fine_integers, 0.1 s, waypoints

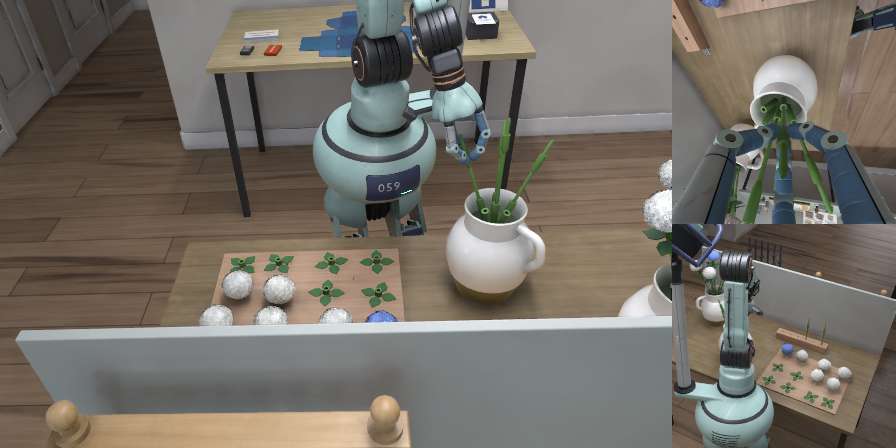R 321 60 321, 24 20 -95, -60 80 2, 7, tips 0 -13 146, 11 6 146, -8 4 145. Base. Camera 1179 -424 930, -76 18 -63, 28 96 -6
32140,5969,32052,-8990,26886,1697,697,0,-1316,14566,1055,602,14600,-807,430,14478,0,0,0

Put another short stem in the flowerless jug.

32145,5970,32033,-8886,26968,1572,1009,-100,1092,12958,-1294,-1548,12446,949,-720,13220,20,1,0
